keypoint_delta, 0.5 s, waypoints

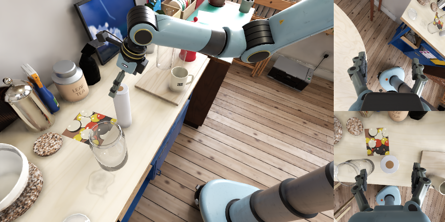R -109 430 437, -32 94 12, 34 -1 94, 104. L 204 417 -242, -55 80 24, -3 -30 95, 104. Camera 1482, 8 79 61, 99 -10 0

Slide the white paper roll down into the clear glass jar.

R496512502508500525491500476 L500500500
